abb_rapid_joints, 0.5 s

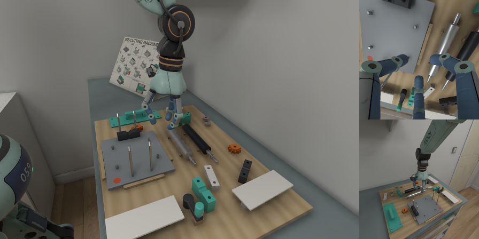R joints 8 30 102 2 49 5, 469 -60 970, -11 3 -99, 96 -25 -11, 43, tips 0 -30 147, 25 15 147, -26 15 146. Torso joints 313. Base. Camera 308 -504 1237, 37 79 -49, 91 -41 3
MoveAbsJ [7.7,30.3,101.6,2.0,49.5,5.4], vmax, fine, tool0;
g_MoveTo 43.0;
Set_thumb [0.0,-29.6,146.7];
Set_index [25.4,14.8,146.7];
Set_middle [-25.7,14.6,146.5];
Set_torso [312.5];
Set_base [0.0,0.0,0.0];

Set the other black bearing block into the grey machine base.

MoveAbsJ [10.9,37.9,90.5,-2.2,50.1,-39.5], vmax, fine, tool0;
g_MoveTo 43.2;
Set_thumb [0.0,-29.9,146.4];
Set_index [25.4,14.3,146.8];
Set_middle [-25.6,15.0,146.5];
Set_base [-0.1,-0.2,0.0];
